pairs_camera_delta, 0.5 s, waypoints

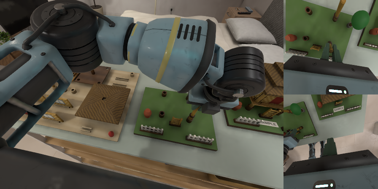R 404 1 238, 1 63 78, 98 16 -14, 0. L 189 42 418, 5 39 92, 98 16 -12, 11. Base. Head 12 51. Camera 465, 0 -63 -78

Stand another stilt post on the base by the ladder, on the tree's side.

R: position x=+0 y=+0 z=+0 grip=+1 | L: position x=+0 y=+0 z=+0 rotation rx=-0.1 ry=+0.0 rz=+0.0 grip=+17 | base forward=+0 left=+0 turn_left=+0.0
